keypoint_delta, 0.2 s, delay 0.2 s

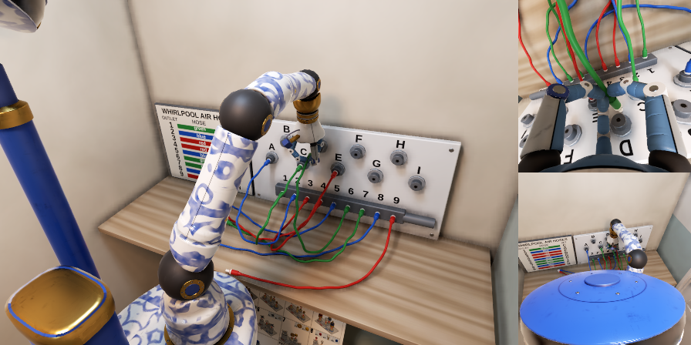R 117 506 916, 5 99 13, -23 -12 97, 3, tips 0 -8 132, 12 5 133, -7 1 133. Base. Camera 1655, -4 50 86, 100 7 0

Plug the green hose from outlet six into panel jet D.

R500501502501500506504501497t500504497i490496495m508498495
